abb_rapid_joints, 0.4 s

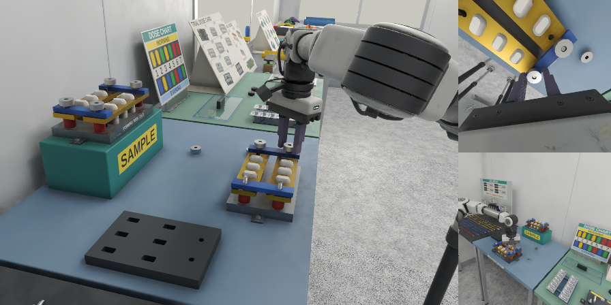R joints -52 109 83 132 71 82 -131, 572 -105 79, 0 0 -100, 77 -63 0, 33. Torso joints 597. Base. Camera 596 683 429, 13 -89 -44, -99 -16 4
MoveAbsJ [-51.5,108.9,82.9,132.0,71.3,82.5,-131.2], vmax, fine, tool0;
g_MoveTo 33.0;
Set_torso [596.8];
Set_base [0.0,0.0,0.0];

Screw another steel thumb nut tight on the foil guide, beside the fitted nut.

MoveAbsJ [-51.6,109.6,82.8,132.0,70.8,82.1,-163.8], vmax, fine, tool0;
g_MoveTo 0.0;
Set_torso [595.3];
Set_base [0.1,0.0,0.0];
